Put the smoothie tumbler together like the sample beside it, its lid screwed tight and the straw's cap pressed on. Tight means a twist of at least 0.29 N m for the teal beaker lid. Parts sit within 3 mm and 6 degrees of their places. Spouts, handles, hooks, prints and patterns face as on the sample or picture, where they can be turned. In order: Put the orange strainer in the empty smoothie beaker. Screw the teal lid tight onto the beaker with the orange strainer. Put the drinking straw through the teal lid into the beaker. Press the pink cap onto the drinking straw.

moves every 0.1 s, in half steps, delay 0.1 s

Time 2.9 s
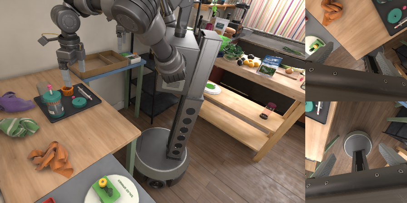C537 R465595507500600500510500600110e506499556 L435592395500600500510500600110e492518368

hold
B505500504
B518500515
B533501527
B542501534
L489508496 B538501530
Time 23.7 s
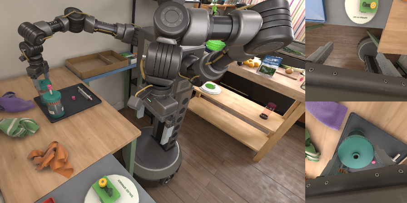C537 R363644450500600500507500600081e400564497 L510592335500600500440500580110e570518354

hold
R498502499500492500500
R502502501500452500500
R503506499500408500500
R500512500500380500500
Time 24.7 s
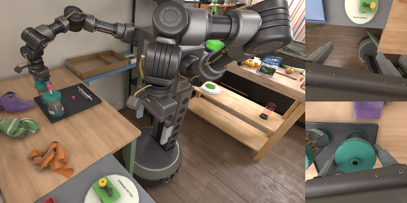C537 R363650450500600500405500531089e401562496 L510592335500600500440500580110e570518354

R500516500500368500500e497510501
R500516500500370500500e497512501
R500514500500370500500e497512501
R500514500500372500500e497512501
R500512500500372500500e498508499
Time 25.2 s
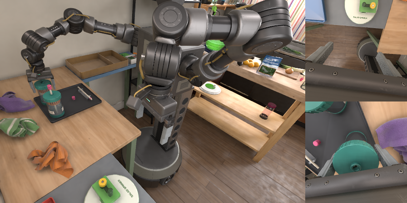C537 R362653451500600500427500432089e400565496 L510592335500600500440500580110e570518354

R500512500500370500500e498510499
R500512500500368500500e499510497
R500512500500370500500e499510497
R500512500500370500500e499504502
R500512500500370500500e499504502
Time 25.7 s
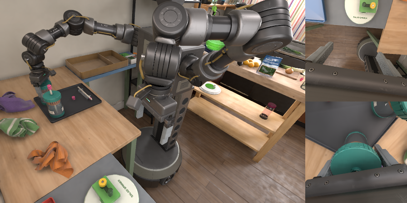C537 R362656450500600500523500403089e400567496 L510592335500600500440500580110e570518354

R500510500500368500500e499504502
R500508500500368500500e498510499
R500508500500370500500e497512503
R500508500500372500500e497510501
R499508502500370500500e499502502
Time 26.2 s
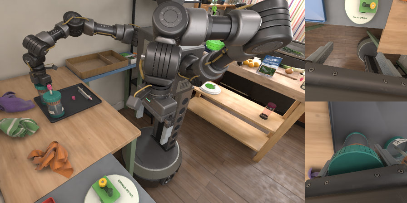C537 R362658450500600500593500464089e400568496 L510592335500600500440500580110e570518354

R500506500500370500500e500500500
R500504500500370500500e499502502
R500502500500370500500
R499502502501370498500
R500500500501378498478
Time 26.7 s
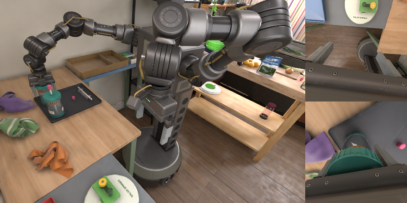C537 R362660451499600500577500563089e400569496 L510592335500600500440500580110e570518354

R501500498500416500500
R502500501500462500500
hold
R499500502500500500500
hold
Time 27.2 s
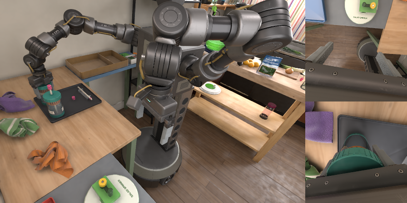C537 R362660450500600500539500592080e401565495 L510592335500600500440500580110e570518354

hold
R500514500500512500500
R500528500500524500500
R500538500500536500500
R500548500500546500500
R499548502500570500500
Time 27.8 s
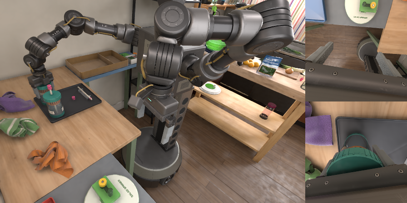C537 R362660450500600500551500586080e401567495 L511592335500600500440500580110e570518354

R499548502500594500500
R499548502501610498500
R499548502501616498500
R499548502501618498500
R499548502501618498500
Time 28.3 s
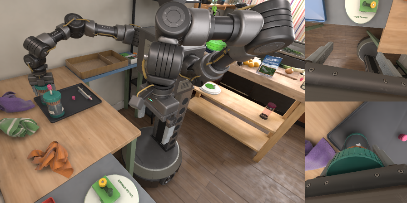C537 R363660450499600500595501530080e400572495 L511592335499600500440500580110e570518354

R499548502501618498500
R499548502501618498500e494534506
R497546501501618498500e494526504
R497546501501616498500e497518501
R497546501501616498500e497522501
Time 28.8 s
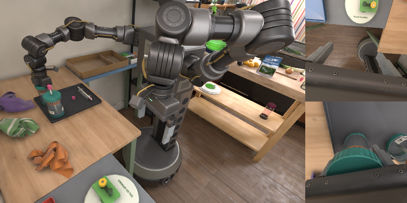C537 R363660450499600500573500432080e399575496 L511592335499600500440500580110e570518354

R497546501501618498500e494522504
R497546501501618498500e495528502
R497546501499618497500e496526505
R497546501499618497500e495518507
R497546501499618497500e495522507
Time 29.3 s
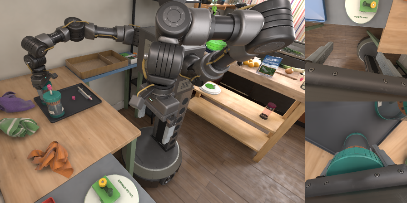C537 R363660450499600500488500401080e399575496 L511592335500600500440500580110e570517354

R497544501498618499500e496524505
R497544501498618499500e495524507 Le500498500
R497544501498618499500e497522509
R498544499498614499500e497522508
R492506497501492498500e497500501 L491502497
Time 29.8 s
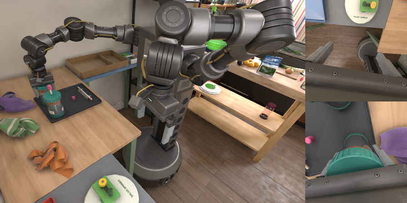C537 R363660451500600500418500443080e399576495 L511592335500600500440500580110e570518354

hold
hold
hold
hold
hold
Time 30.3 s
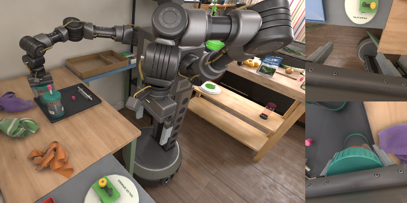C537 R362660450500600500420500440080e399575496 L510593335500600500440500580110e570517353

hold
R500506500
R500504500500500500511
hold
hold
